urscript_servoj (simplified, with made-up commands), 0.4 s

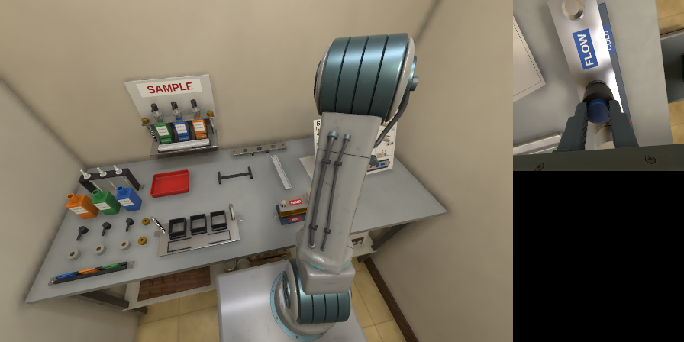R joints 9 20 -32 126 17 38 47, 373 -232 146, 0 0 -100, -99 17 0, 23. Torso joints 547. Base. Head -12 49. Camera 0 134 736, 65 -13 -75, -20 -98 0
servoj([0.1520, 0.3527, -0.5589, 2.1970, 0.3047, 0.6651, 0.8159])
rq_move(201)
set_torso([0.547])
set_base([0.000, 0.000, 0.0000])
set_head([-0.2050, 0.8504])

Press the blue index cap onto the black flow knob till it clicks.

servoj([0.1466, 0.3487, -0.5645, 2.1937, 0.3003, 0.6731, 0.8291])
rq_move(171)
set_base([0.000, 0.000, 0.0004])
